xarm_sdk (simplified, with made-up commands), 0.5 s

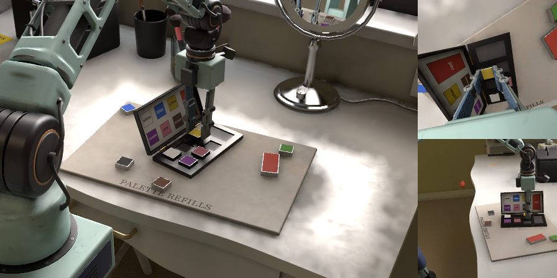R 637 -4 52, 0 -1 -100, -22 -98 1, 30. Base. Camera -464 -467 812, 77 31 -55, 39 -92 5
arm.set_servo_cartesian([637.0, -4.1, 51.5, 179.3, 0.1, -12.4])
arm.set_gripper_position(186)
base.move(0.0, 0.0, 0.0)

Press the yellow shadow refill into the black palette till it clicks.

arm.set_servo_cartesian([636.5, -3.6, 35.5, 179.7, -0.2, -12.2])
arm.set_gripper_position(127)
